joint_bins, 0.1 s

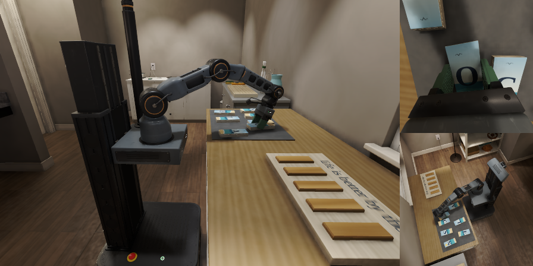R joints -20 60 55 2 86 6, 564 193 835, -36 -9 -93, -24 97 0, 55. Torso joints 435. Base. Camera 298 -788 1183, -5 92 -38, 100 5 -1

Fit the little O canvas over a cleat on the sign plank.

128 125 127 128 132 128 123 128 128 128 128
